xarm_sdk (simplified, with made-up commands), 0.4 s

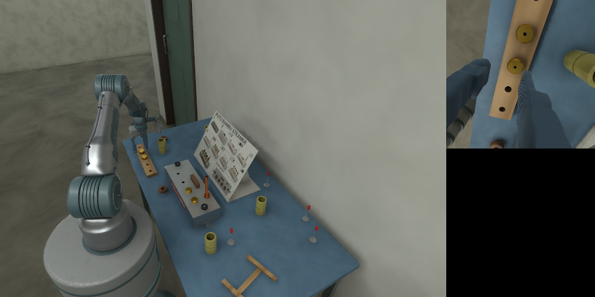R 295 608 89, 0 1 -100, 100 -1 0, 44. Base. Camera 87 -681 1009, 39 70 -60, 88 -47 1
arm.set_servo_cartesian([294.9, 607.8, 89.4, -179.8, -0.4, 89.5])
arm.set_gripper_position(415)
base.move(0.0, 0.0, 0.0)

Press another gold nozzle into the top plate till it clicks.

arm.set_servo_cartesian([302.9, 608.8, 67.1, -179.8, -0.4, 89.6])
